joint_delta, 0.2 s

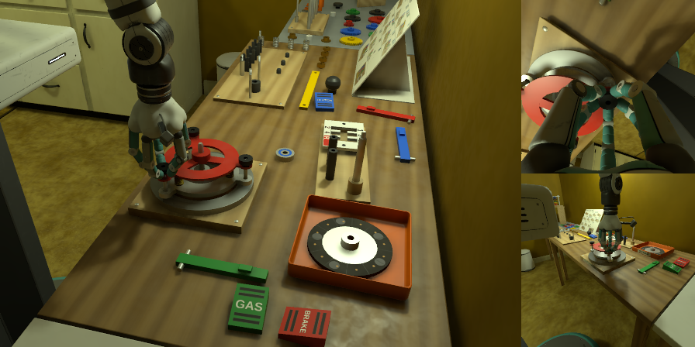R joints -10 24 135 1 20 -152, 413 62 109, 0 0 -100, -95 32 0, 24, tips 0 -20 146, 19 -6 145, 12 16 146, -11 16 146, -19 -6 146. Torso joints 754. Camera 787 -616 613, -21 80 -56, 96 27 2

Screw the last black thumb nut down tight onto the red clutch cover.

R500508500500491500485t500510495i489504494m490487491r506490494l513506493
